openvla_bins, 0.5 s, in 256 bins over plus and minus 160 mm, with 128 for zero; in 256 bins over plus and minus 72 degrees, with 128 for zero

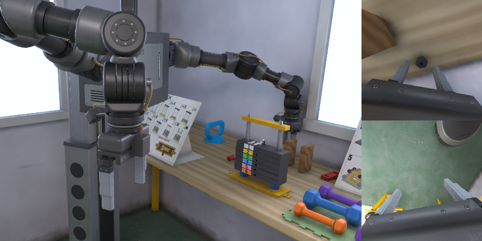R -107 133 645, -3 97 25, 36 -22 91, 110. L 512 112 1585, -3 97 25, -18 -25 95, 59. Base. Camera 1308, 3 -97 -25

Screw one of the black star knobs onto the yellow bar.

128 128 128 128 128 128 255 130 156 135 128 130 129 138 128 128 128
